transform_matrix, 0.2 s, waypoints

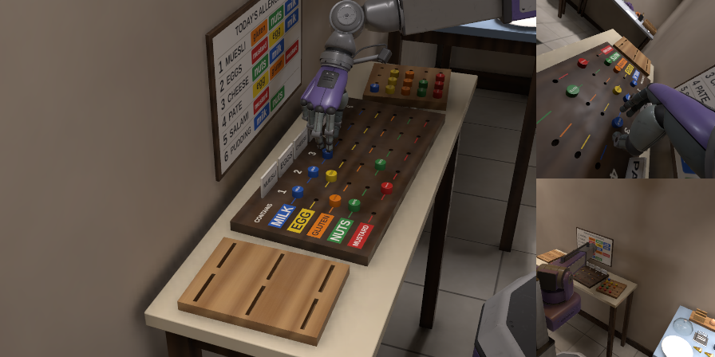R 633 358 58, 0 1 -100, 7 100 1, 38, tips 15 21 122, 24 74 123, 6 74 122, -9 30 74, -17 31 65. Base. Camera 277 1533 742, 32 -78 -54, -93 -37 -2
matrix: -0.998 0.068 -0.001 0.633 0.068 0.998 0.009 0.358 0.001 0.009 -1.000 0.058; gripper: 0.038; thumb: 0.015 0.021 0.122; index: 0.024 0.074 0.123; middle: 0.006 0.074 0.122; ring: -0.009 0.030 0.074; little: -0.017 0.031 0.065
base: 0.000 0.000 0.000

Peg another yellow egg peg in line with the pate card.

matrix: -0.999 0.050 -0.002 0.629 0.050 0.999 0.008 0.314 0.002 0.008 -1.000 0.066; gripper: 0.039; thumb: 0.015 0.020 0.122; index: 0.024 0.076 0.123; ring: -0.009 0.031 0.077; little: -0.017 0.032 0.070
